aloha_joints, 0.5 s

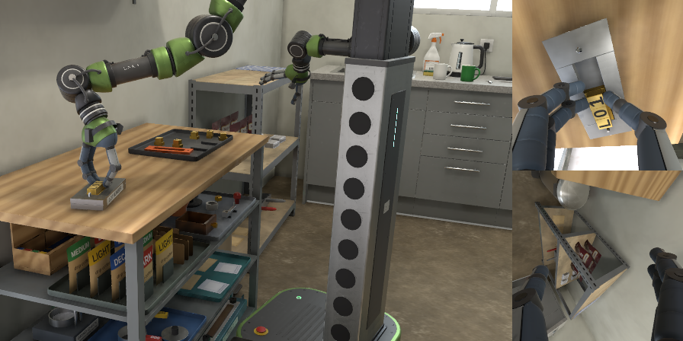R joints -3 -34 125 -32 -82 -14, 370 -295 167, 75 -19 -64, 61 59 54, 126, tips 0 -75 146, 12 74 147, -12 74 147. L joints 52 25 51 -29 -104 -46, 333 623 46, 0 1 -100, -100 -10 0, 18, tips 0 15 146, 12 -25 147, -12 -16 145. Torso joints 789. Base. Camera -626 1486 450, 50 -82 -28, -85 -53 4
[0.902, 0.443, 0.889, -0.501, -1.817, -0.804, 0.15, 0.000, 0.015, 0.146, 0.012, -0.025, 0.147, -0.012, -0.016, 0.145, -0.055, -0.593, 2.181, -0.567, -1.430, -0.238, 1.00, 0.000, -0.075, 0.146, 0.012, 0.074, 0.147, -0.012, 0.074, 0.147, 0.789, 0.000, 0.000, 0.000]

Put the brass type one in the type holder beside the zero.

[0.901, 0.420, 0.949, -0.507, -1.839, -0.815, 0.18, 0.000, 0.018, 0.146, 0.012, -0.027, 0.147, -0.012, -0.019, 0.146, -0.055, -0.593, 2.181, -0.567, -1.430, -0.238, 1.00, 0.000, -0.075, 0.146, 0.012, 0.074, 0.147, -0.012, 0.074, 0.147, 0.789, 0.000, 0.000, 0.000]
